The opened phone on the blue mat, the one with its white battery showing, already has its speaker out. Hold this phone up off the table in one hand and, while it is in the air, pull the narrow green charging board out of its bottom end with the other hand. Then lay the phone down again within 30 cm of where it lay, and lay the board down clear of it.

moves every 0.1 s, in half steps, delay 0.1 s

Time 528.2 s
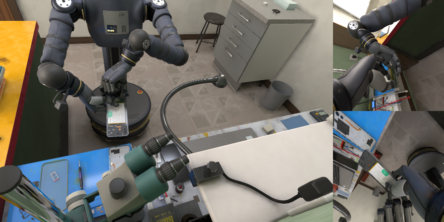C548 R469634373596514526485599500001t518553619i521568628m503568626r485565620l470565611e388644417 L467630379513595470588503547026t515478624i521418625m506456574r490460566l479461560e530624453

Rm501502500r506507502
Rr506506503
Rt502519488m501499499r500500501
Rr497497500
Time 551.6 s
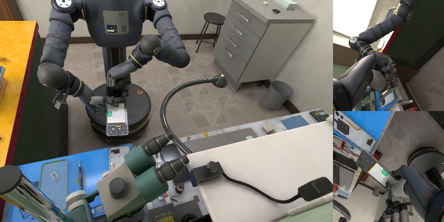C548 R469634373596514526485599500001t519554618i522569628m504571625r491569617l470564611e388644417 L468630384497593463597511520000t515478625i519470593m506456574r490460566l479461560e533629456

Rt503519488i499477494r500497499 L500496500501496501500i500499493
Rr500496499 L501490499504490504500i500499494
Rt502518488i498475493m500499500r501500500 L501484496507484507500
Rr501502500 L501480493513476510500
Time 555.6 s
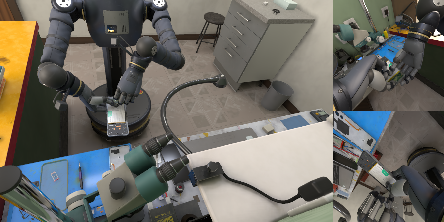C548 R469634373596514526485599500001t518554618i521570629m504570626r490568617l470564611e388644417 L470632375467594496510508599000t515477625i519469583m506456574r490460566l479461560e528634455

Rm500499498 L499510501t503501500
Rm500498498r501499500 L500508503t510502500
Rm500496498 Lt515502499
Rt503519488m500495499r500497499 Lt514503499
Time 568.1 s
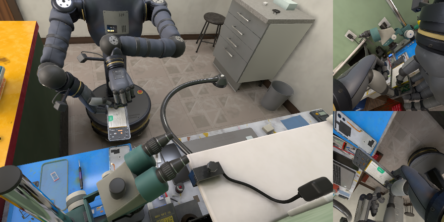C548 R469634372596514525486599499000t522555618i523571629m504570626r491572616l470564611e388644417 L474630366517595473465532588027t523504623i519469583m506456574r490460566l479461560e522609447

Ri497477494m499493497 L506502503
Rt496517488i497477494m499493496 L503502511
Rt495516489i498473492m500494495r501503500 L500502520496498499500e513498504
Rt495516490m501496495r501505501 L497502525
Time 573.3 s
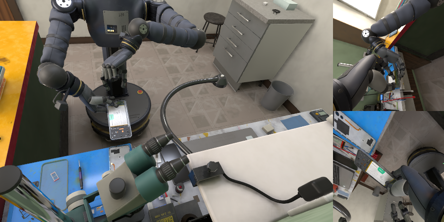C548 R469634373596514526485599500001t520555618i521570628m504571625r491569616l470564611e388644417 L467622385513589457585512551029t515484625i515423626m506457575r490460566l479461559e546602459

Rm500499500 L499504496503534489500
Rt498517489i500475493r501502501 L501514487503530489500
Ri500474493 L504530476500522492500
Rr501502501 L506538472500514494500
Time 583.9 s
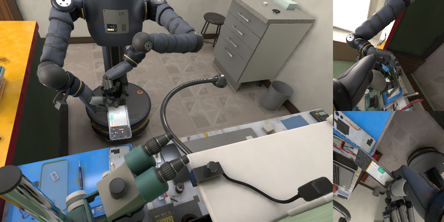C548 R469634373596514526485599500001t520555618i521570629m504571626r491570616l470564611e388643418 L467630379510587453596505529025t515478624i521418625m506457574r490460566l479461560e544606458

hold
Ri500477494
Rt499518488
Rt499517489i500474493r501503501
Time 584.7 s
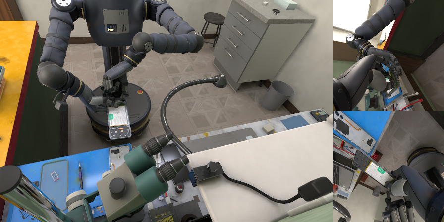C548 R469634373596514526485599500001t520555618i522570629m504571626r491570616l470564611e388643418 L467630379510587453596505529025t515478624i521418625m506457574r490460566l479461560e544606458

Rt500518488i498477494m499504500r503507497
Rm500508500r504513497
Rr502508500
Rm500501500r500503502
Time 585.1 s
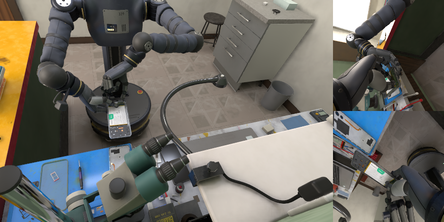C548 R469634373596514526485599500004t520555618i522570629m505578625r492579613l470564611e388643418 L467630379510587453596505529025t515478624i521418625m506457574r490460566l479461560e544606458

Rm499496500
Rr500499501
hold
Rm500499500
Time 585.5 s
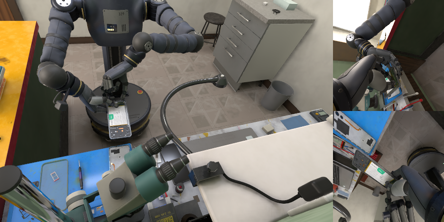C548 R469634373596514526485599500003t520555618i522570629m505576625r492579616l470564611e388643418 L467630379510587453596505529025t515478624i521418625m506457574r490460566l479461560e544606458

hold
hold
hold
L503502497500500503500
L507506496497500506500
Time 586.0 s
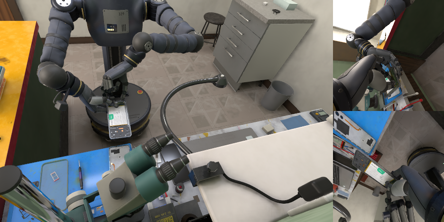C548 R469634373596514526485599500003t520555618i522570629m505576625r492579616l470564611e388643418 L467630379510587453596505529025t515478624i521418625m506457574r490460566l479461560e544606458

L510508496499500507500
L510508496499502507500
L506510494
L503512494
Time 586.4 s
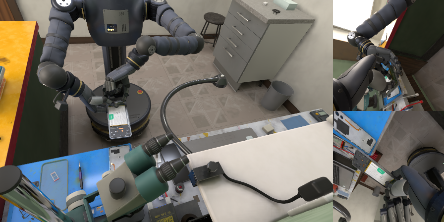C548 R469634373596514526485599500003t520555618i522570629m505576625r492579616l470564611e388643418 L469632378506587452595510528025t515478624i521418625m506457574r490460566l479461560e546609459

L500510497499500499500
L499508499
L499508501500502497500
Ri499477494 L500510500500502497500
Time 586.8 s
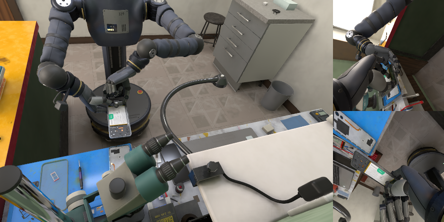C548 R469634373596514526485599500003t519555618i522570629m505576625r492579616l470564611e388643418 L469634377506587451596509528025t515478624i521418625m506457574r490460566l479461560e545610459

hold
Rt502517489 Lt501501501
Rm499498500
Rm498497500r500499500
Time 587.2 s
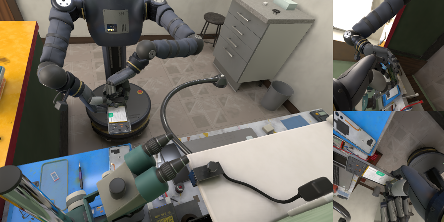C548 R469634373596514526485599500002t519556617i523570629m505576626r492579616l470564611e388643418 L469635377507587451596508527025t515477625i521418625m506457574r490460566l479461560e545610459

Rm498496500 Lt502502500
Rm498495500r501499500
Rt503517489i497477494m499495500 Lt503502499
Rm500495499r502500500 Li500500499
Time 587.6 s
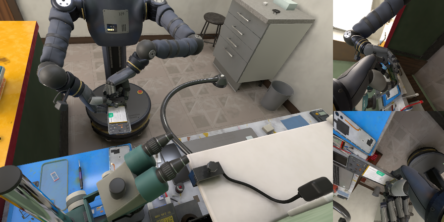C548 R469634373595514526485599500002t519556618i523570629m504575626r491578616l470564611e388643418 L469635377507587451596508527025t515478624i521419625m506457574r490460566l479461560e545610459

hold
Rm501496498r502502499 Lt502501500
Ri499477494m501497497r501501500 Lt501501501i499500501
Rm500498497r500501500 Lt500495501i500510501
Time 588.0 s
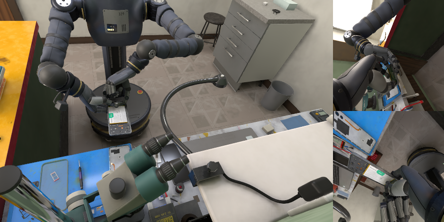C548 R469634373595514526485599500002t519556618i522571629m505574626r492578616l470564611e388643418 L469635377507587451596508527026t516478624i521418625m506457574r490460566l479461560e545610459

Rm499499498 Lt500494501i500516501
Rm498499499 Lt499494500i500512500
Rm498498501 Lt500494500
Rm498498502 Lt501493499
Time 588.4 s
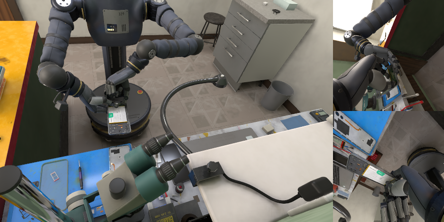C548 R469634373596514526485599500002t519556618i523571629m504575624r491579616l470564611e388643418 L469635377506587451596508527023t514478625i521424627m506457574r490460566l479461560e545610459

Rm498497503 Lt502493499
Ri498478494m499496503 Lt503494499
Rm500496501
Rm501495498r502500500 Lt504494500
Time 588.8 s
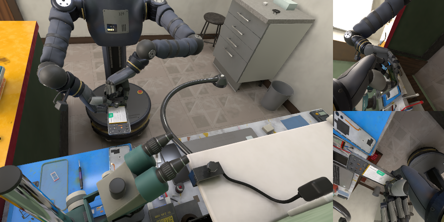C548 R469634373596514526486599500002t519556617i523571629m504575628r491579616l470564611e388643418 L469635377506587451596509527023t514478625i521424627m506457574r490460566l479461560e545610459

Rm501496495
Rm501499495r501500500
Ri498477494m500500495
Rm499499496
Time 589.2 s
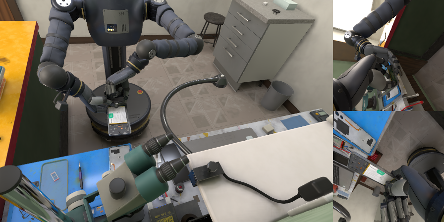C548 R469634373596514526485599500002t520556617i523571629m505575624r492579616l470564611e388643418 L469635377506587451596508527023t514478626i521424627m506457574r490460566l479461560e545610459

Rt502516489m499497499
Ri497477495m498496503
Rm498493504
Rm498491504 L500500500504500501500
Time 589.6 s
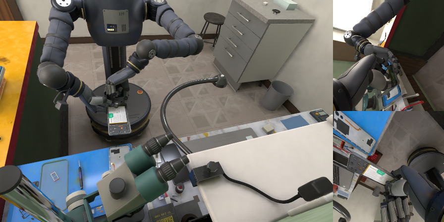C548 R469634373596514526485599500002t519557617i522572629m504576625r492578616l470564611e388643418 L469635377506587451596508527023t515478626i521424627m506457574r490460566l479461560e545610459

Rm498493503r500501500 L501498499508500503500
Rt503516489m499494500 L501496499510500501500
Rm500496497r501501500 L501496499510500501500
Rm502502496 L501494499510500501500
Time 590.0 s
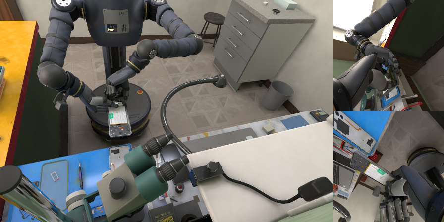C548 R469634373596514526486599500001t519556617i521571629m503572629r491578616l470564611e388643418 L469634377505589455596508528023t516478626i521424627m506457574r490460566l479461560e544609458

Rm503508496r501500500 L500496500507500501500
Rm503510495 L500498500504500501500t499494499
Rm500503499 Lt497493499
Rm498497501 Lt496493499
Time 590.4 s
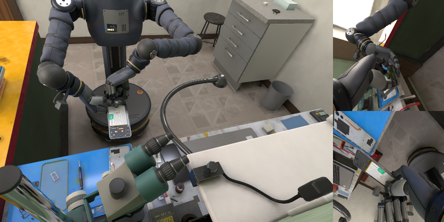C548 R469634373596514526486599500005t520556618i520572629m507580623r492579616l470564611e388643418 L469633377504591460596509528023t515478626i521424627m506457574r490460566l479461560e543609457

Rt501516489i500476494m498495502
Lt501494499
Rm500498501 Lt504495500
Rt501517489 Lt506495500
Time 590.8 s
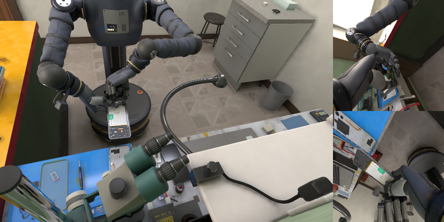C548 R469634373596514526486599500003t520556618i521571629m505576625r491578616l470564611e388643418 L469633377504591460596509528021t512477626i521425627m506457574r490460566l479461560e543609457

Lt506495500
hold
Lt503495499
Lt500495499i500508499
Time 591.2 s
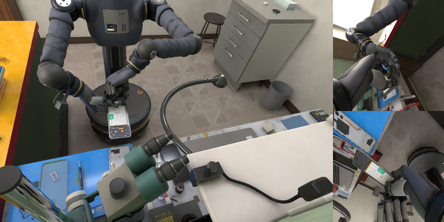C548 R469634373596514526485599500003t520556618i521571629m505575626r491578616l470564611e388643418 L469633377504591459596508528022t516477626i521425627m506457574r490460566l479461560e543609457

L500498503t498495499
L500494503t497494499
Ri499476494 L500492503
L500490503t500494499
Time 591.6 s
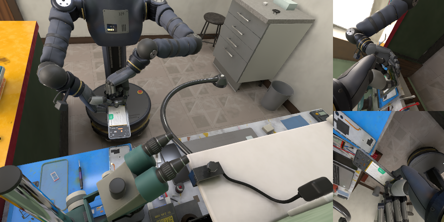C548 R469634373596514526485599500003t520555618i521571629m505575626r491578616l470564611e388643418 L469633377504591460596508528021t513477626i521425627m506457574r490460566l479461560e543608457

Rt501518488 L500492503t502494499
Rt501517488 Lt501495499
hold
Lt502495499
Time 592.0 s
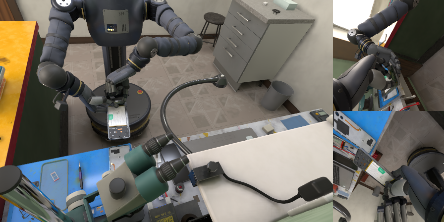C548 R469634373596514526485599500003t520555618i522571629m505575626r491578616l470564611e388643418 L469632377504591460596509528020t513477626i521427626m506457574r490460566l479461560e543608457

Lt504495499
hold
Rt500517489 Lt504495500
hold
